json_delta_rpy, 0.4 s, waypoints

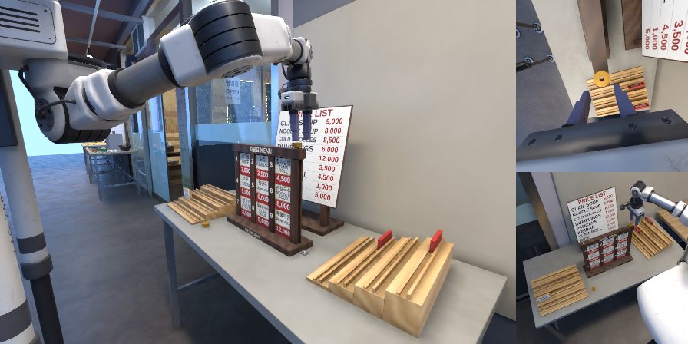R 759 -139 362, 4 -4 -100, 100 9 3, 42. Base. Camera 231 -630 391, 59 79 -18, 80 -60 -1

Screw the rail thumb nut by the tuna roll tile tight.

{"arm": {"position": {"x": 1.9, "y": 8.3, "z": 0.8}, "rotation": {"roll": 0.9, "pitch": 0.5, "yaw": 49.1}}, "base": {"forward": 0.1, "left": 0.1, "turn_left": 0.0}}
